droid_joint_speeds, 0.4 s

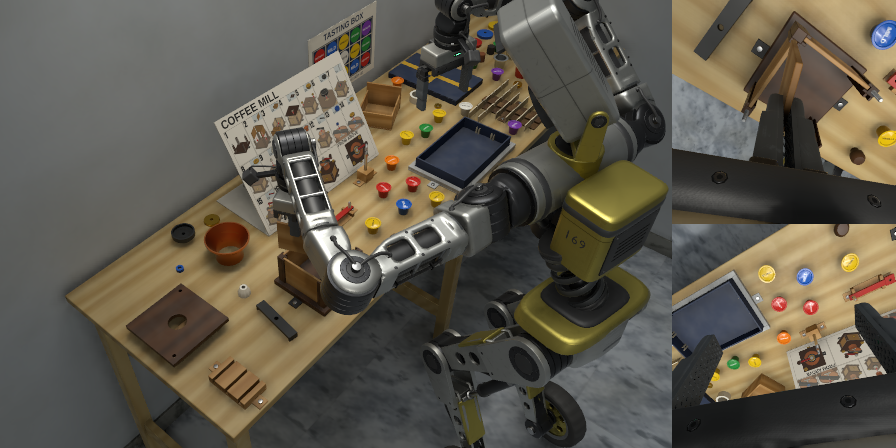R joints 131 2 -90 80 -49 98 -99, 335 63 355, 0 0 -100, 0 100 0, 110. L joints 68 94 -53 111 -83 105 55, 321 452 193, 0 1 -100, 60 -80 -1, 4. Torso joints 323. Base. Camera -500 945 1140, 58 -42 -70, -59 -81 0

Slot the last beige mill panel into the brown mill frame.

[0.00, 0.00, 0.00, 0.00, 0.00, 0.00, 0.00, 0.00, -0.02, -0.51, 0.06, 0.37, -0.05, 0.07, 0.06, 1.00, 0.000, 0.000, 0.000, 0.000]
